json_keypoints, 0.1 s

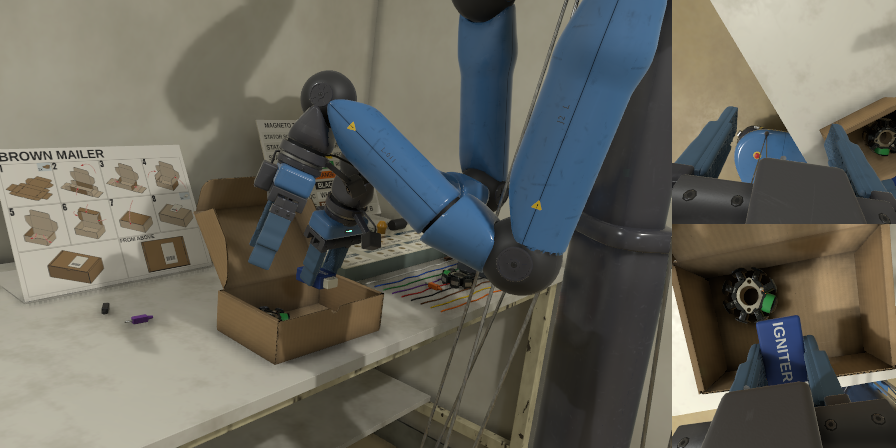R 331 -152 122, 21 -27 -94, -79 -61 0, 39. L 439 48 221, 34 4 -94, -1 -100 -5, 90. Base. Camera 465 886 467, -14 -96 -23, -99 13 9
{"right": {"points": [305.0, -119.5, 234.6, 353.9, -134.2, 122.1, 307.2, -170.4, 122.1]}, "left": {"points": [397.6, 43.0, 333.5, 438.1, -6.7, 218.1, 439.6, 102.9, 223.6]}, "base": [0.0, 0.0, 0.000]}

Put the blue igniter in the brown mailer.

{"right": {"points": [304.7, -119.9, 225.0, 349.7, -137.7, 112.5, 310.4, -167.9, 112.5]}, "left": {"points": [397.7, 42.9, 333.4, 438.1, -6.8, 218.1, 439.6, 102.8, 223.6]}}
